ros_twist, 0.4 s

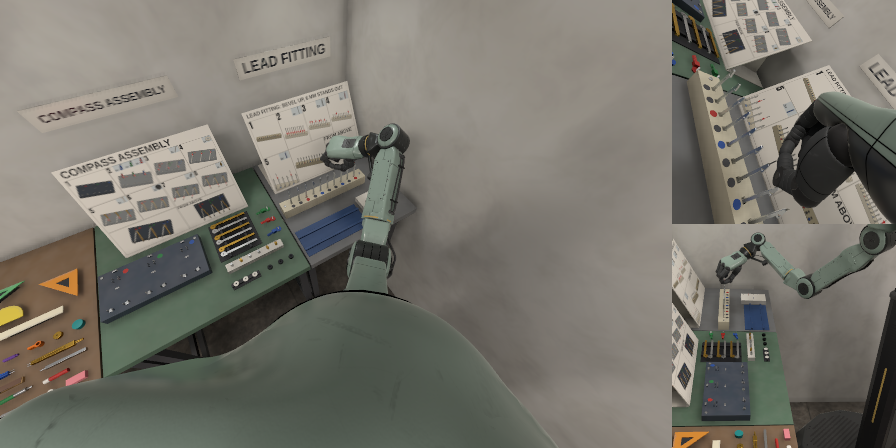R 729 186 925, 28 28 -92, 1 96 29, 0, tips 22 49 128, 25 62 130, 8 53 83, -14 48 74. Base. Head 14 56. Camera 99 18 1531, 54 14 -83, 25 -97 0

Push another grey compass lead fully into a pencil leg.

twist: {linear: {x: -0.002, y: 0.002, z: -0.014}, angular: {x: -0.10, y: 0.65, z: 0.06}}
gripper: {position: 0.000}
thumb: {thumb_x: 0.000, thumb_y: 0.000, thumb_z: 0.000}
index: {index_x: -0.002, index_y: 0.002, index_z: 0.003}
middle: {middle_x: 0.000, middle_y: 0.000, middle_z: -0.013}
ring: {ring_x: 0.000, ring_y: 0.005, ring_z: -0.010}
cmd_vel: {linear: {x: 0.000, y: 0.000}, angular: {z: 0.000}}
head: {pan: 0.00, tilt: 0.00}
